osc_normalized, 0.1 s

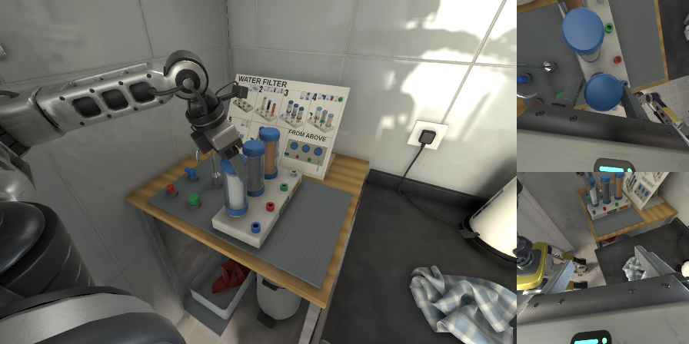R 387 -192 1177, 5 80 -59, 100 0 7, 110. L 382 361 1037, 32 -11 -94, -31 -95 0, 68. Base. Head 41 35. Camera 107 57 1309, 62 53 -58, 65 -76 0

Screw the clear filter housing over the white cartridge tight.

[0.000, 0.000, 0.000, 0.000, 0.000, 0.000, -1.00, -0.002, 0.001, -0.001, 0.031, 0.088, 0.000, -0.23, 0.000, 0.000, 0.000, 0.000, 0.000]
